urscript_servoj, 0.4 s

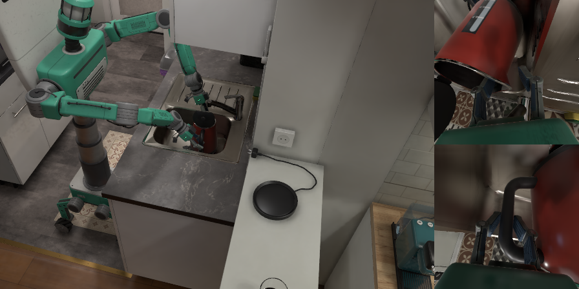R joints 90 -8 47 68 47 46 -74, 656 38 -29, 70 8 -71, -11 99 0, 24. L joints 114 17 20 92 -107 -6 105, 633 227 16, 45 -23 -86, -12 94 -32, 45. Torso joints 414. Base. Camera 1034 -1369 1480, -14 68 -72, 97 26 5
servoj([1.5672, -0.1380, 0.8181, 1.1891, 0.8262, 0.8015, -1.2837]) # right
rq_move(202) # right
servoj([1.9943, 0.2935, 0.3501, 1.6094, -1.8697, -0.1115, 1.8319]) # left
rq_move(155) # left
set_torso([0.414])
set_base([0.000, 0.000, 0.0000])

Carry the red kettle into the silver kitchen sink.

servoj([1.5668, -0.1394, 0.8172, 1.1847, 0.8274, 0.8008, -1.2857]) # right
rq_move(253) # right
servoj([2.1064, 0.3363, 0.3355, 1.7276, -1.8481, -0.1325, 1.8074]) # left
